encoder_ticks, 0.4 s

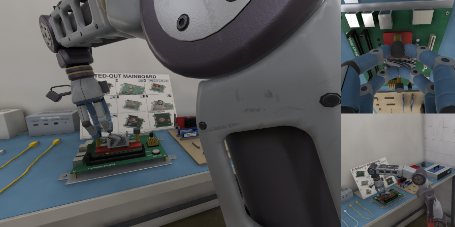R joints -33 14 74 -11 99 33, 720 227 81, 1 -22 -98, 100 -1 1, 16, tips 18 -16 146, 18 16 146, -18 6 143, -18 -4 142. Torso joints 39. Base. Head -19 12. Camera 305 160 214, 92 -32 -22, -32 -95 0
1671,2207,2886,1924,3173,2420,16,18,-16,146,18,16,146,-18,6,143,-18,-4,142,39,0,0,2048,1833,2189

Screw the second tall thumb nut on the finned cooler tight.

1709,2237,2841,2037,3247,3047,1,19,-2,140,18,-2,138,-18,-3,139,-18,4,138,39,0,0,2048,1833,2190
